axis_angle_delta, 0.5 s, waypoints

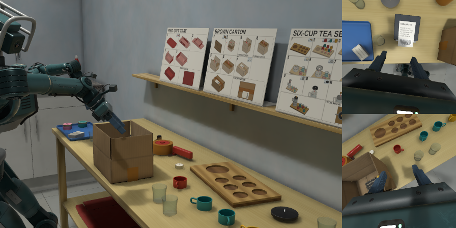R 508 -257 251, 67 0 -74, -1 -100 -1, 70. L 353 335 223, 30 4 -95, 12 -99 -1, 66. Base. Camera 462 -1701 616, 16 96 -21, 99 -16 1

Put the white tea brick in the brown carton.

right position: 0.0 0.0 0.0; rotation: -0.78 -0.25 -0.57 0.1
left position: -7.2 16.3 -3.7; rotation: 0.01 0.01 1.00 34.1; gripper: 6.9
